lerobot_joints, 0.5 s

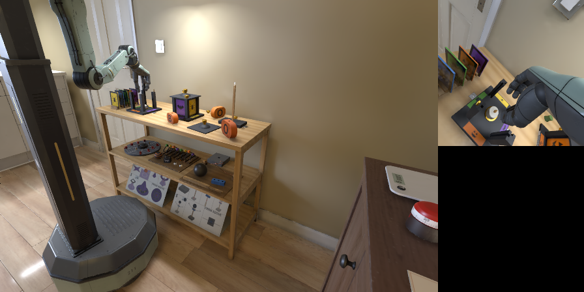R joints -30 -3 118 -4 -78 6, 480 240 929, 1 1 -100, 91 40 1, 47, tips 19 23 149, 31 89 150, 8 88 150, -14 50 76. Torso joints 741. Base. Camera -275 -1096 1185, 69 59 -42, 66 -75 3
{"j1.pos": -30.2, "j2.pos": -3.3, "j3.pos": 118.3, "j4.pos": -3.9, "j5.pos": -77.5, "j6.pos": 6.1, "grip.pos": 41, "thumb_x.pos": 19.0, "thumb_y.pos": 22.5, "thumb_z.pos": 148.9, "index_x.pos": 30.8, "index_y.pos": 88.8, "index_z.pos": 150.3, "middle_x.pos": 8.1, "middle_y.pos": 88.1, "middle_z.pos": 149.8, "ring_x.pos": -14.0, "ring_y.pos": 49.8, "ring_z.pos": 75.8, "t1.pos": 741.4, "forward.pos": 0.0, "left.pos": 0.0, "turn_left.pos": 0.0}

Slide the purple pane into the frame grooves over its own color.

{"j1.pos": -30.1, "j2.pos": -1.5, "j3.pos": 121.5, "j4.pos": -3.6, "j5.pos": -82.9, "j6.pos": 5.6, "grip.pos": 40, "thumb_x.pos": 19.1, "thumb_y.pos": 22.7, "thumb_z.pos": 148.9, "index_x.pos": 30.8, "index_y.pos": 88.6, "index_z.pos": 150.2, "middle_x.pos": 8.0, "middle_y.pos": 88.3, "middle_z.pos": 150.5, "ring_x.pos": -13.1, "ring_y.pos": 48.7, "ring_z.pos": 79.0, "t1.pos": 741.4, "forward.pos": 0.0, "left.pos": 0.0, "turn_left.pos": 0.0}
